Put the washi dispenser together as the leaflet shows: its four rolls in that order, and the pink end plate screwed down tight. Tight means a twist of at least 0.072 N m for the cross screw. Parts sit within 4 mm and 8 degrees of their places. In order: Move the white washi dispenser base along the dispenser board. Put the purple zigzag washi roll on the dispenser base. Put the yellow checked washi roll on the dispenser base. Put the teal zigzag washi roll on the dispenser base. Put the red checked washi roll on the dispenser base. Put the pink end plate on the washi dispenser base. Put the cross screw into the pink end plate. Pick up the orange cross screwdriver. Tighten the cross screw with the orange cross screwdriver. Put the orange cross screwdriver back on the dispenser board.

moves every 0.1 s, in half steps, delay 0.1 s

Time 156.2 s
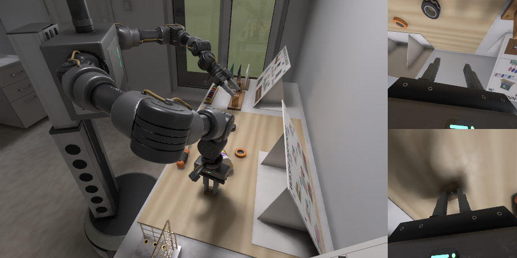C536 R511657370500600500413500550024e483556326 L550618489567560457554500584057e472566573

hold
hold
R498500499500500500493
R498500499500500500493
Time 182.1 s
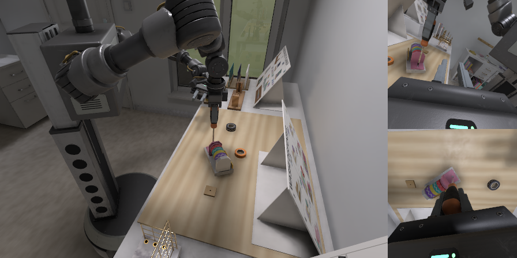C536 R517615423500600499489501599029e498517372 L500614460471503404407475527026e469587570

R498502499500424500500
R498506499500466500500
R500510500
R500512500500508500500
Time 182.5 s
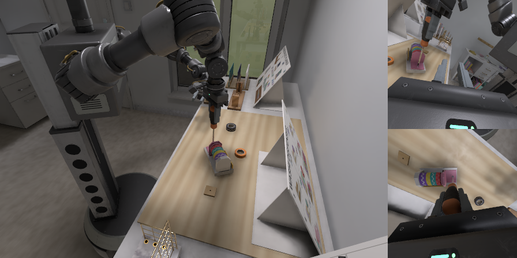C536 R517616423500600499456501590029e498517372 L500614460472503404407475527026e469587570

R500508500500548500500
R500508500500590500500e505512498
R500508500500616500500e506514496
R500506500500624500500e507516495
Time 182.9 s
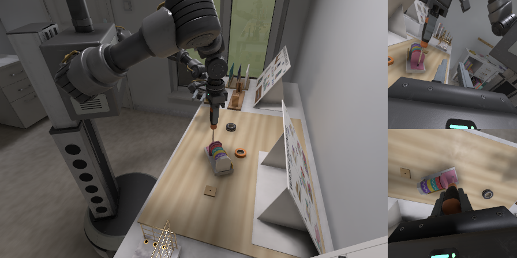C536 R517616423500600499504501600029e499518372 L500614460472503404407475527026e469587570

R500506500500624500500
R501506498500624500500
R501506498500624500500e505518491
R501506498500624500500
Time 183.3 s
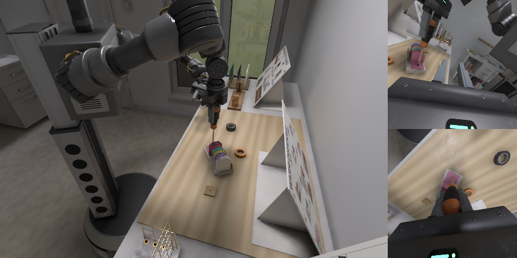C536 R517616423499600499576501565029e500521370 L500614460471503404407475527026e469587569

R500506500500626500500e504514493
R500506500500626500500
R500506500500626500500
R500506500500624500500e505518489
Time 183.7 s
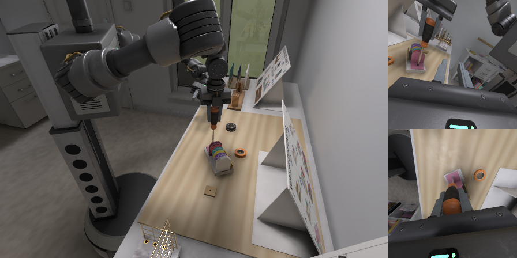C536 R517616423499600499599501487029e501524369 L500614460472503404407475527026e469587570

R501506498500626500500
R503506499500626500500e505514491
R503506499500624500500
R500506500500618500500
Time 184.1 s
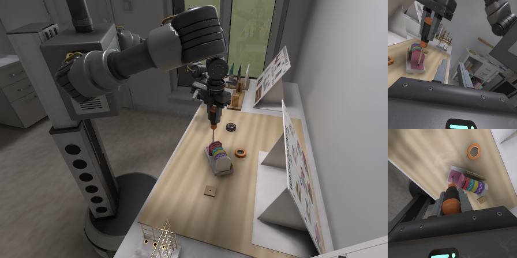C536 R517616423499600500565501424029e501526368 L500614460472503404407475527026e469587570

R500506500501578498500
hold
hold
R503506499500502500500
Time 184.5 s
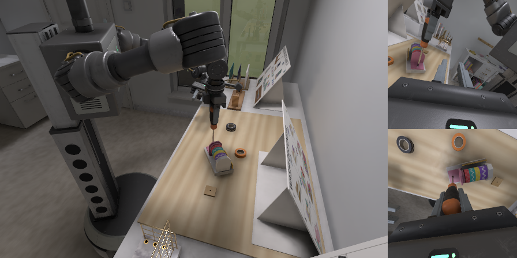C536 R517616423500600501526501403029e502528367 L500614460471503404407475527026e469587569

hold
hold
R501502498
R501498498
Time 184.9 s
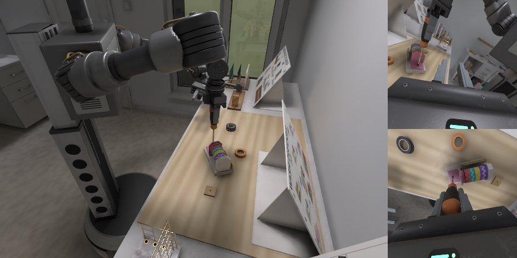C536 R517616423499600500525501403029e502528367 L500614460471503404407475527026e469587569

R501492498
R500490500500492500500e495486502
R500492500499452497500e495482506
R499496502500404500500e496484504
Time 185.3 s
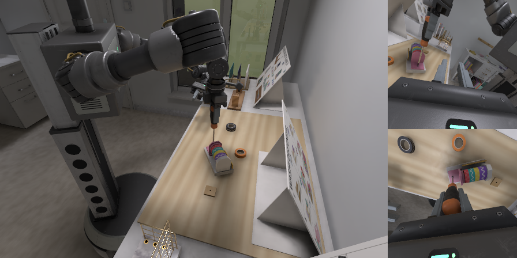C536 R517615423500600500536501407029e501526367 L500614460471503404407475527026e469587570

R500498500500376500500
R501500498500368500500
R500500500500370500500e495484509
R500498500500370500500
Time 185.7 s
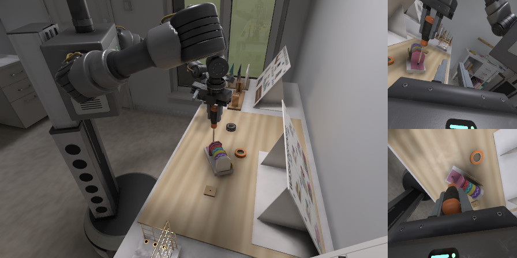C536 R517615423499600500590501456029e501525368 L500614460471503404407475527026e469587570

R500498500498368499500
R498498499500368500500e495484509
R500500500500368500500
R500498500500370500500
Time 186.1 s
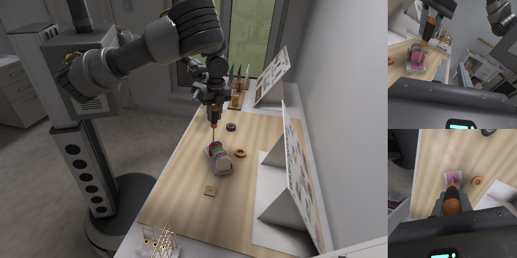C536 R517615423499600499586501551029e500521370 L500614460472503404407475527026e469587570

R500500500500368500500e495484506
R500498500500368500500
R500500500500366500500
R500498500501368498500e493484505
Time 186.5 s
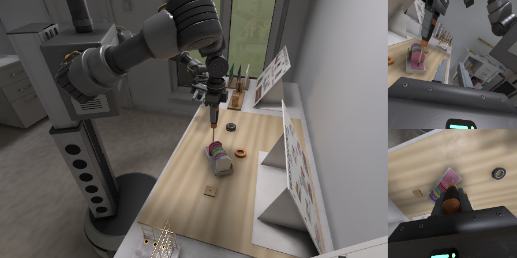C536 R517615423500600499513501599029e499518371 L500614460471503404407475527026e469587570

R498500499500370500500
R498498499500368500500
R499498502500368500500e501506494
R500500500500368500500
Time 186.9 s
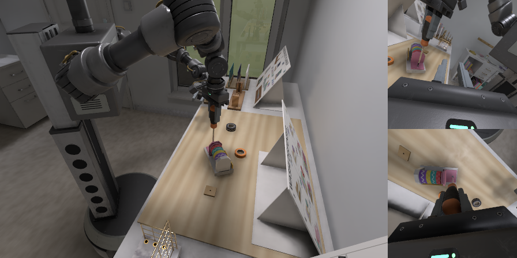C536 R517615423501600500431501573029e498516372 L500614460471503404407475527026e469587570

R500500500500368500500
R500500500500368500500
R499498502500368500500e502502496
R497500501500376500500
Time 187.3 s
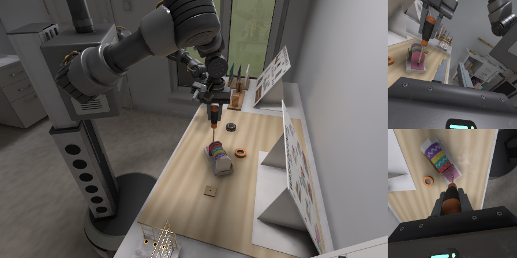C536 R517615423501600500400501503029e498516371 L500614460471503404407475527026e469587570

R500502500500418500500
R501506498500464500500
R500510500
R500512500500508500500
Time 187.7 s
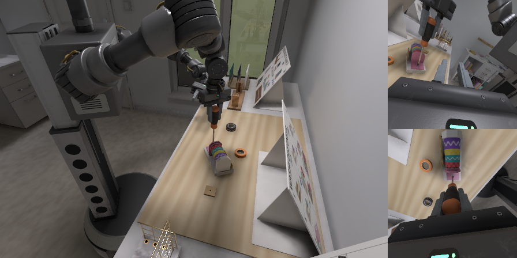C536 R517616423500600501410501457029e499517371 L500614460471503404407475527026e469587569

R500508500500550500500
R501508498500596500500
R501508498500624500500e506516496
R501506498500630500500e505514498
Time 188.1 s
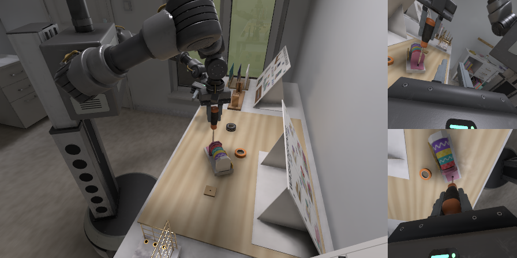C536 R517616423501600500400501508029e499519370 L500614460472503404407475527026e469587569

R500506500500632500500
R500506500500634500500
R500506500500634500500e506516496
R500506500500634500500
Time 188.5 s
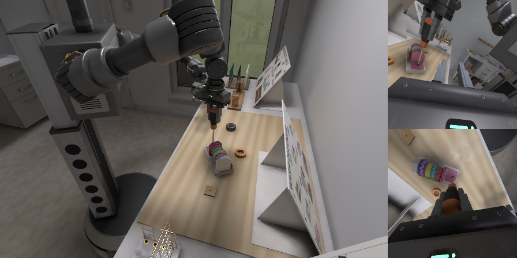C536 R517616423501600499443501582029e500522370 L500614460471503404407475527026e469587569

R500506500500634500500
R500506500500632500500e503508499
R501506498500634500500
R500506500501634498500e502508496
